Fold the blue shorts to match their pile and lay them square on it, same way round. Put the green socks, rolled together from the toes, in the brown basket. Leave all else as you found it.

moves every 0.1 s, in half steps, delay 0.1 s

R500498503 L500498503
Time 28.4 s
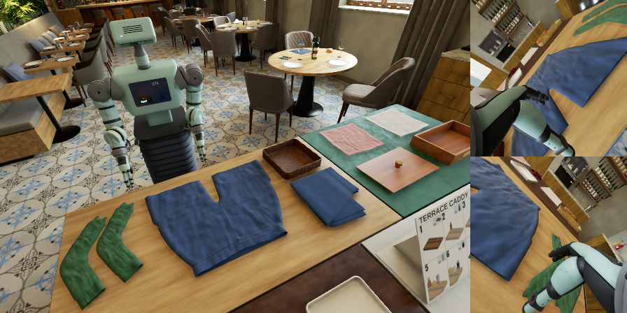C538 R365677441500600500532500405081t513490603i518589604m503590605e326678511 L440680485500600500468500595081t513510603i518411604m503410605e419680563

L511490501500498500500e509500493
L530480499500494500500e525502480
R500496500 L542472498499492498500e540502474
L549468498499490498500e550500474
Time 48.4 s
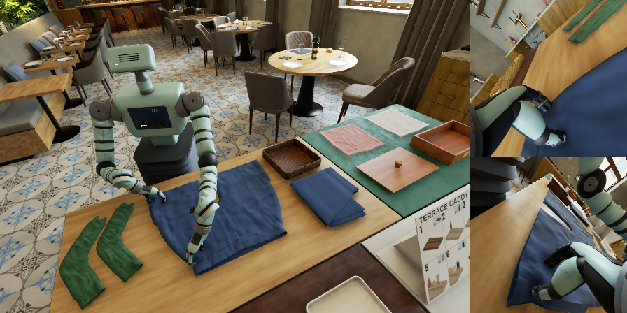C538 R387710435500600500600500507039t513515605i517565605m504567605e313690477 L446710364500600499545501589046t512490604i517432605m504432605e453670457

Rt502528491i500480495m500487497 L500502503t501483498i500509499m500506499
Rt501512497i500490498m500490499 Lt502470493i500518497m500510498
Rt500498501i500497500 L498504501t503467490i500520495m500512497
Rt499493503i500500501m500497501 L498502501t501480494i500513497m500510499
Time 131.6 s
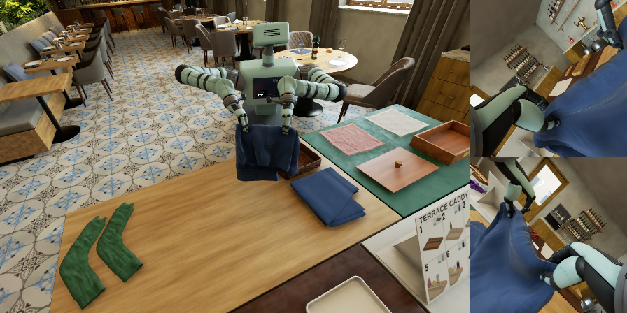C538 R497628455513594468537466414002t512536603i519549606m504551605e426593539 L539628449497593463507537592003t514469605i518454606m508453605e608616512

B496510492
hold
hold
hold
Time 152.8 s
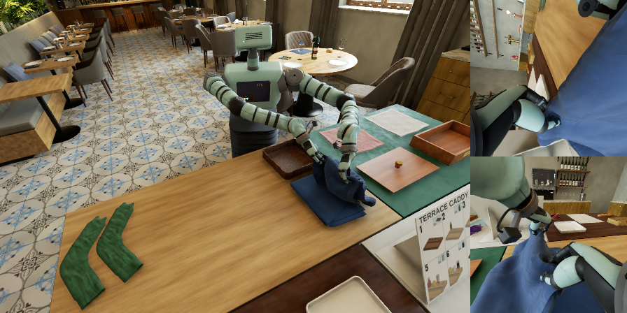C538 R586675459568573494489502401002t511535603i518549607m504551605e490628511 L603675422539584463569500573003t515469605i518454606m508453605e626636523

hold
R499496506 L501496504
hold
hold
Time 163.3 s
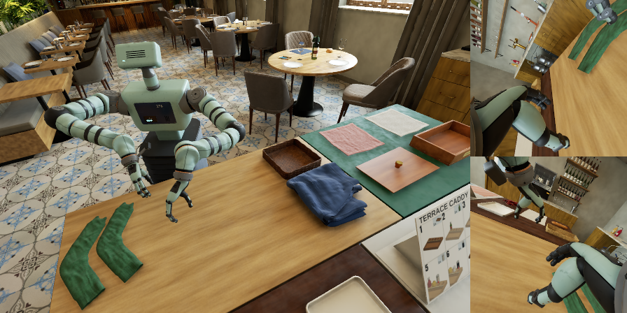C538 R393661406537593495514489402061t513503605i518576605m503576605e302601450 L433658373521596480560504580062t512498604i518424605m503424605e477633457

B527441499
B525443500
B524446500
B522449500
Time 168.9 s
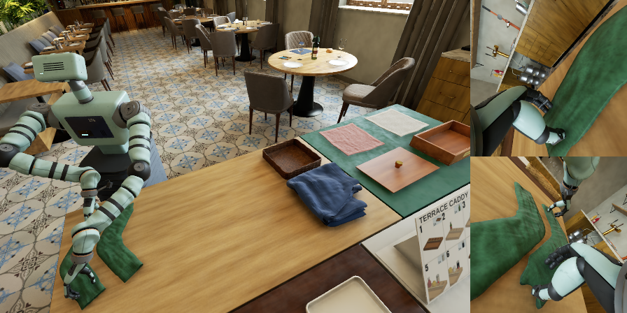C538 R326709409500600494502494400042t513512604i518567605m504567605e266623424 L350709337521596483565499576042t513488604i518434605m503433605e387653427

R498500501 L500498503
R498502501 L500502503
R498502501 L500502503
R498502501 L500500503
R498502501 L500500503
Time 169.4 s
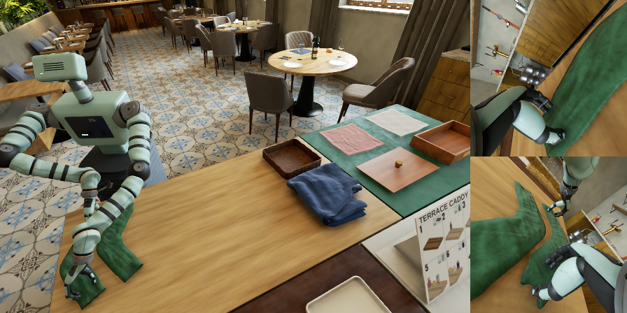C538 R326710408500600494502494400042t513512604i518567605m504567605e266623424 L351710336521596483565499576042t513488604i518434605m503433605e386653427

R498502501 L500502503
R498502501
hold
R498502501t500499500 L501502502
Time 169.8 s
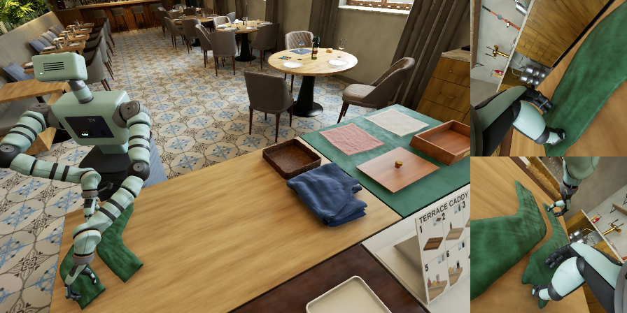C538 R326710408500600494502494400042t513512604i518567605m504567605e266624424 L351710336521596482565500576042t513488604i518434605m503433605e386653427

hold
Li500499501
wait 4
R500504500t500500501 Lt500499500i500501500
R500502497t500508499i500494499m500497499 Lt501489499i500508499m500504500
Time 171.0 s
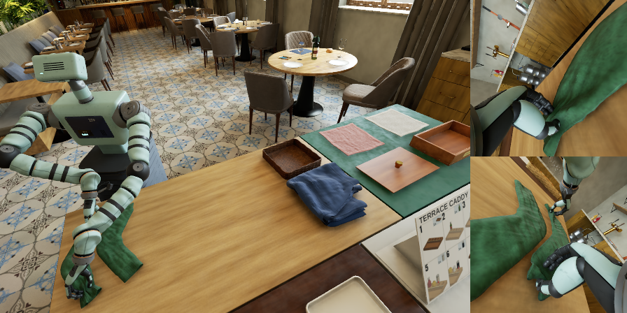C538 R326711407500600494502494400017t513529602i518555604m504561604e266624424 L351710336521596482565500576008t514466600i517449603m503441604e385654427

R500498497t502515493i500486495m500490498 L501498504t502486494m500506499
R500500497t502512495i500487495m500494499 Lt501490496i498512497
R499502496t502515493i500484494m500493499 L500502503t501487494i498514495m500505499
R499504496t501513494 L500502503t501489496i499513496m500504500
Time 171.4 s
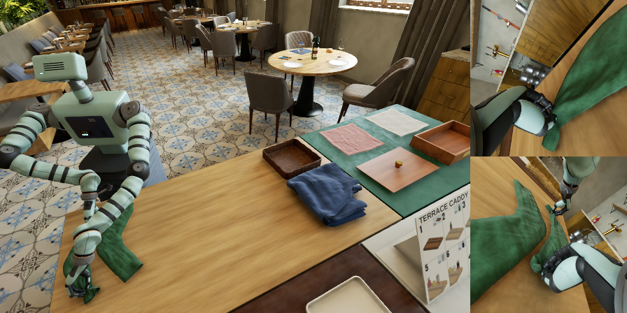C538 R326711406500600493502493400000t515540598i517550603m503551602e266625424 L351710336521596482565500576001t514463600i518450604m503449603e386653427

R498504494t502518490i499481492m501491497 Lt503479489i499520492m501508498
R498504494t502520489i499480492m501491497 Lt503476487i499522490m501509497
R499504496i498480491m501491497 L501504502t503475485i498523489m501509496
R499504496t503521488i498480490m500491496 Lt503474484i498524488m500508496
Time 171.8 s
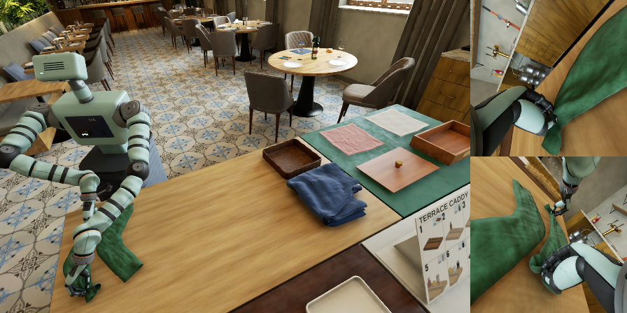C538 R326711405500600493502493400000t514540599i519548604m504548603e266625424 L351710336521596482565500576000t514463601i518451605m504453603e385653427

R499504496i498479490m500490496
R498504497t504522487 Lm500508496
Ri499479489 Lt503473484
R498502501t505523486i498479489m501489495 L502502503i498525488
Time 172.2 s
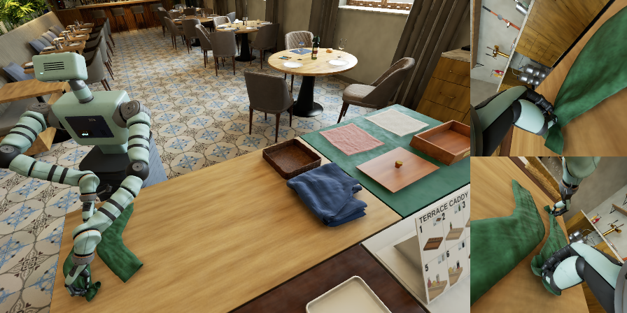C538 R326711404500600493502493400000t512541600i518547604m503547604e265625424 L350710336521596482565500576000t514463601i518451605m503455602e385653427

Rt505523486
Ri498478489 L501504502t503472483m501507497
Rt505524485 Li498526487
Ri498478488 Lm500507497
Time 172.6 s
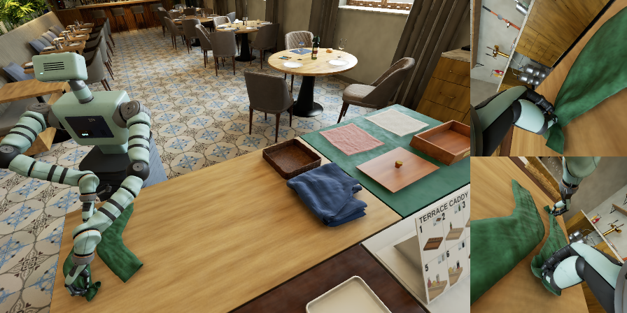C538 R326710404500600493502493400000t512541600i518547605m503547604e265625424 L350710336521596482565500576000t515463602i518451605m504456602e385653427

Rm501488494 L502502503
Lt504470482i498526486m500507497
Ri498478488 L501502502
Li498527486m501507497
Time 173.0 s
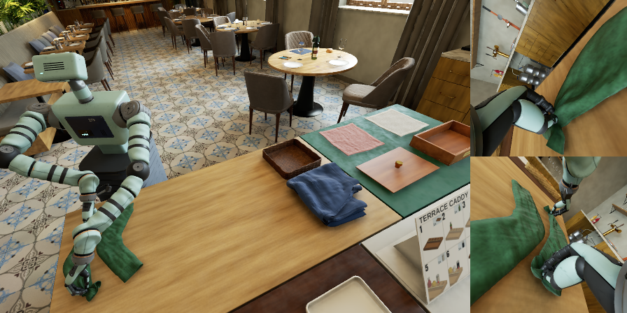C538 R326710404500600493502493400000t511541600i518546605m501547604e265625424 L350710336521596482565500576000t514463602i518451606m504457603e386653427

Rt506525485 Lm500508496
Lt503470481
Rt506525484
Ri498477487m503488494 Lt504469480i498528485
Lm501507496
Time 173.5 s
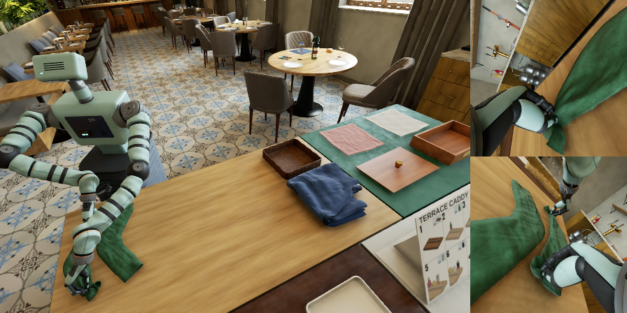C538 R326710404500600493502493400000t512542601i518546605m501547604e265625424 L350710336521596482565500576000t514464603i518452606m503458603e385653427

hold
hold
hold
R498490501 L502490503
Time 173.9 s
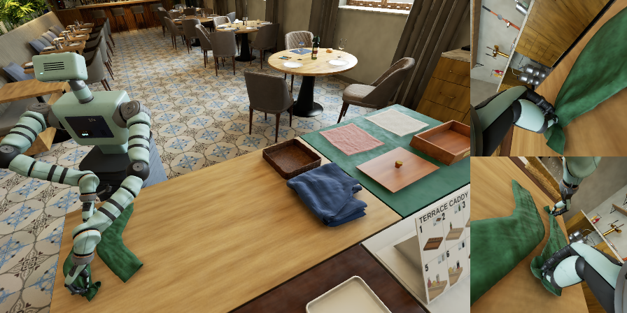C538 R326710404500600493502493400000t511542601i518546605m500546605e265625424 L350710336521596482565500576000t515464603i518452606m506458603e385653427

R498478501 L505478506
R502470503t506525484m504488494 L505468509
R505466506 L504462512
R505466509m502487493 L505462514
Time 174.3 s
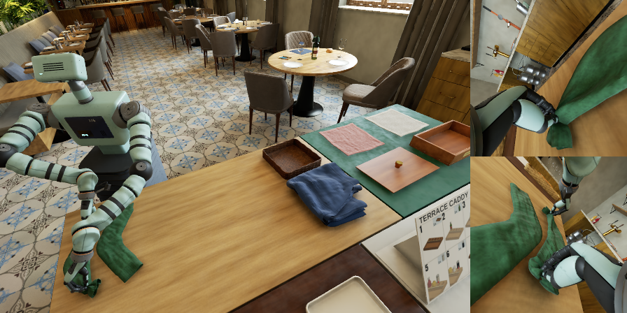C538 R327705404500600494502494400000t513542601i518546605m506548606e265621423 L352704337521596483565499576000t515464603i518452606m506458603e390652427

R507466509 L510466513
R509472508t505525483 L510472513
R511476507 L514478515
R513480513 L518484519500498500500
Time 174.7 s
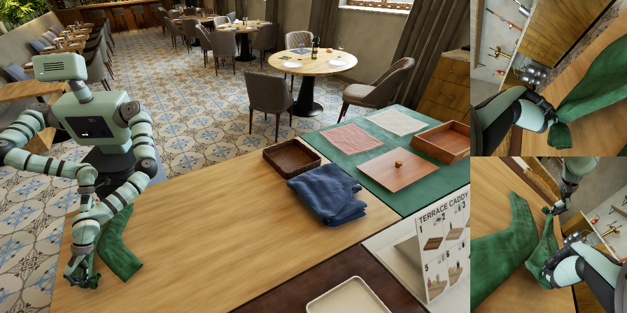C538 R329700405500600493502493400000t513542601i518546605m506548606e266617424 L354699339521596482565499576000t515464603i518452606m506458603e394651428

R516484518 L522486521
R522486521 L528486523
R526486523 L531486527
R528488526 L533490530
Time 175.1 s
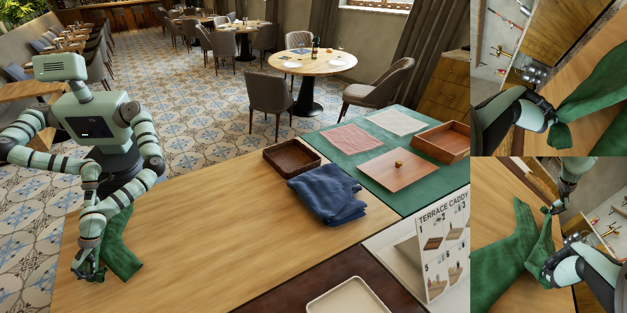C538 R333697409500600493502493400000t513542601i518546605m506548606e269615424 L360697344521596482564500576000t515464603i518452606m506458603e402651431

R529490528 L532492528
R528494526 L531494527
R524498524 L528498523
R523500523 L527502522
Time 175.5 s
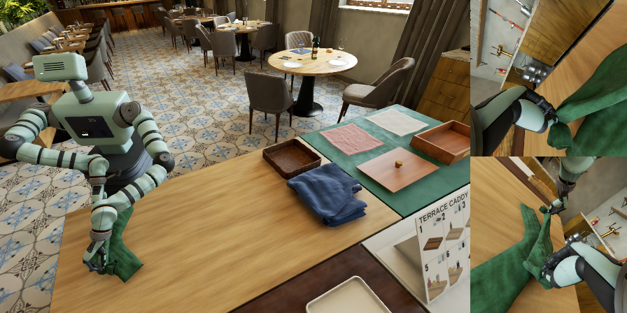C538 R340696415500600493502493400000t513542601i518546605m506548606e277615426 L368696350521596482565500576000t515464603i518452606m506458603e412651437

R522504518 L524506522
R522510518 L522508521
R519512518 L523512520
R518514516 L522514518
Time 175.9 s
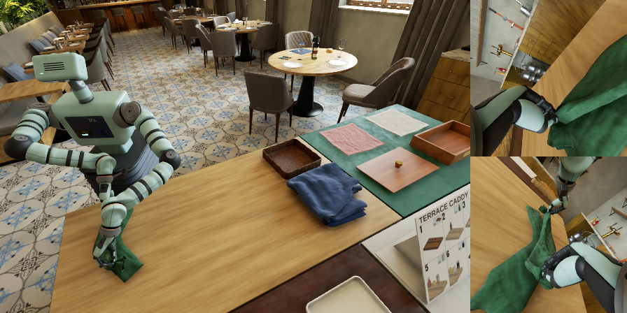C538 R345698418500600494502494400000t513542601i518546605m506548606e282617428 L373698354521596482565500576000t515464603i518452606m506458603e416652441

R517516515 L519514518
R515516513 L518514516
R513514513 L514512515
Re504518502 L507506509
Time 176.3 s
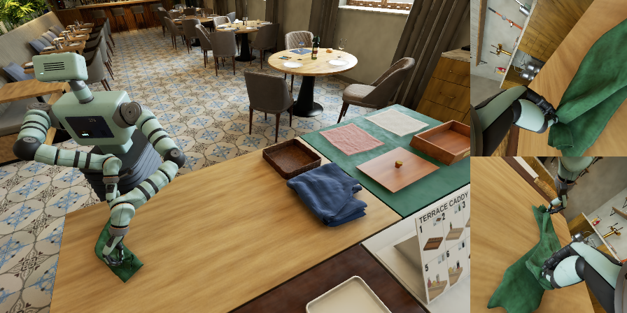C538 R349702421500600494502494400000t513542601i518546605m506548606e287621430 L378702357521596482565500576000t515464603i518452606m506458603e420653445

R501500504 L501500504
hold
hold
hold
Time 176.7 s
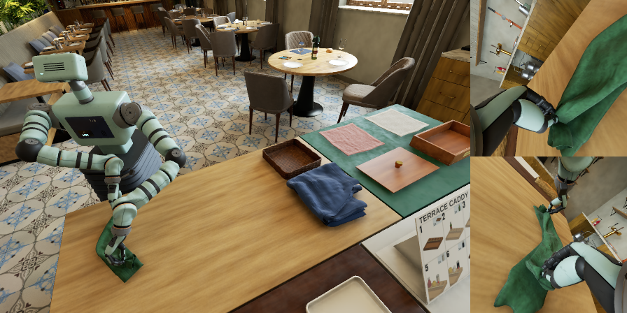C538 R350703421500600494502494400000t513542601i518546605m506548606e287623430 L378703357521596483565499576000t515464603i518452606m506458603e421653445

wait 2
R500508503 L500508503
R500520503498498501500e496532501 L500518503498502501500
R502522503e494542502 L501520502
R502520503e495536504 L502518503
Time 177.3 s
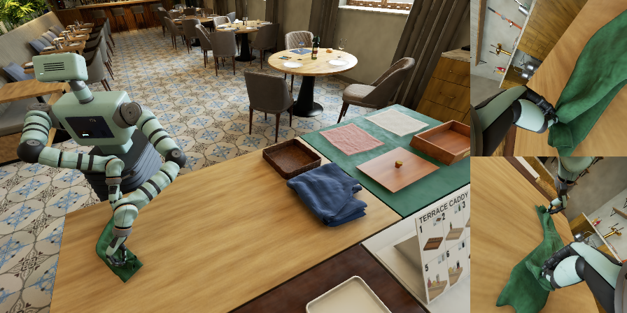C538 R350705422500600493503493400000t513542601i518546605m506548606e287626430 L378705358521596482565500576000t515464603i518452606m506458603e420654446

R501514504499500498500e494530502 L501510504
R501506504e493524501 L498504504
hold
R498498501
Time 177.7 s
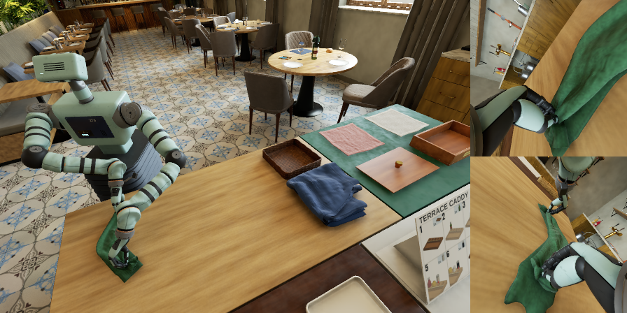C538 R351709422500600493503493400000t513542601i518546605m506548606e286632431 L379708358521596482565500576000t515464603i518452606m506458603e420656446

hold
hold
R498498504t505525484e496510501 Lt503469481i498527485
R499498506t503517490i498482491m498488493e493518501 L496496501t502476488i498521490m498505497
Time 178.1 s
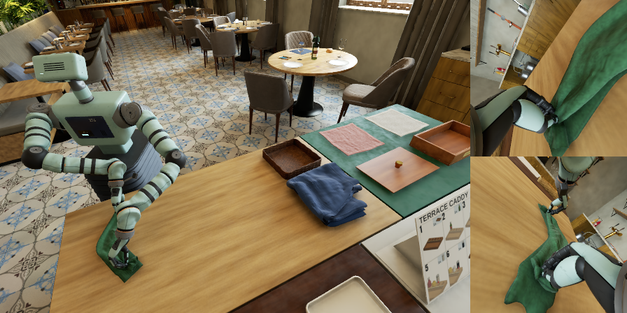C538 R351709422500600493503493400000t513542601i518546605m506548606e286633431 L379708358521596482565500576000t515464603i518452606m506458603e420656446

R499498508t501498500i499497498m498498497e493520501 Lt499496498i499506497m498496501
R498498507t500489503i499502500m498500498e493520501 Lt498505501i499501499m499494502
R498498507t501481504i499509500m498506499e493518501 Lt497513502i499494499m500488502
R499496508t502485504i500504501m499503500e494518502 Lt498509502i500498499m500493502
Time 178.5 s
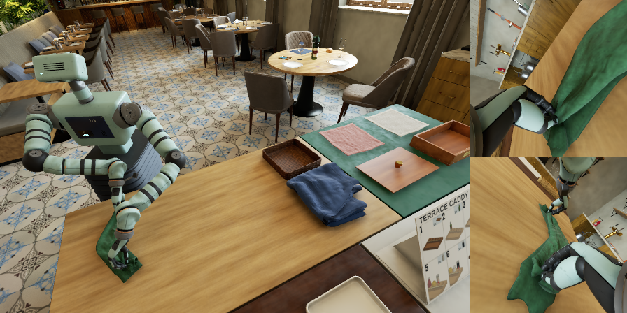C538 R351709423500600493503493400000t512536602i518548605m504549605e284636431 L378708358521596482565500576001t514466603i518451606m504453604e420656446

R499496508t501487501i500508500m499507500e492518503 Lt499512501i500493500m500492501
R498496507t500497500i500502500m500502500e492518503 L500494503t500503500i500498500m500498500
R496498508t499495500i500506500m500507500e494520502 Lt500506499i500493500m500494499
R498498507t499499500i500502500m500502500e494520502 Lt500501500i500498500m500499500
